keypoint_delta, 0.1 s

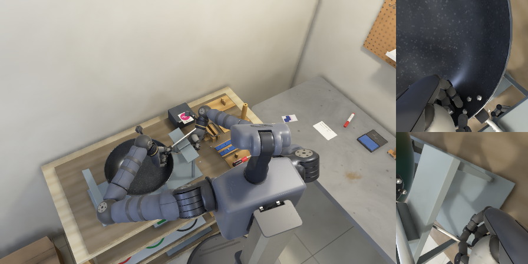R 3 1368 941, 9 22 -97, -60 79 12, 0, tips 17 41 105, 19 56 107, 7 45 63, -11 43 56, -22 42 51. L -110 1298 889, 78 49 40, 44 -87 21, 4, tips 18 -33 106, 18 -61 108, 7 -44 74, -10 -40 66, -21 -39 59. Base. Camera 1478, 1 78 62, 100 -2 0

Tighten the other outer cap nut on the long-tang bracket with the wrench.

R504496498493510500492509502t504522486i509470466r501499500l500500500 L500499501494505503505496493t500500501i499500501m500501500r500500500l499500500 B500500500
